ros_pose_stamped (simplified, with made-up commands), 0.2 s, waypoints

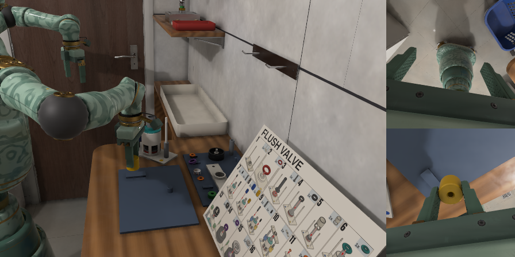R 302 -424 94, 0 0 -100, -83 -56 0, 37. L 456 161 201, 0 0 -100, 0 -100 0, 110. Base. Camera -232 -1150 594, 68 61 -40, 68 -73 3
right_pose: {position: {x: 0.3022, y: -0.4239, z: 0.0936}, orientation: {x: 0.882, y: -0.471, z: 0.001, w: 0.000}}
right_gripper: {position: 0.0365}
left_pose: {position: {x: 0.4558, y: 0.1614, z: 0.2009}, orientation: {x: -1.000, y: 0.000, z: 0.000, w: 0.001}}
left_gripper: {position: 0.1100}
base: {forward: 0.0000, left: 0.0000, turn_left: 0.000}

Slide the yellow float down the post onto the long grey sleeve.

right_pose: {position: {x: 0.3399, y: -0.4119, z: 0.1232}, orientation: {x: 0.882, y: -0.471, z: 0.002, w: 0.000}}
right_gripper: {position: 0.0316}
left_pose: {position: {x: 0.4558, y: 0.1616, z: 0.2009}, orientation: {x: -1.000, y: 0.000, z: 0.000, w: 0.000}}
base: {forward: -0.0001, left: -0.0001, turn_left: 0.000}
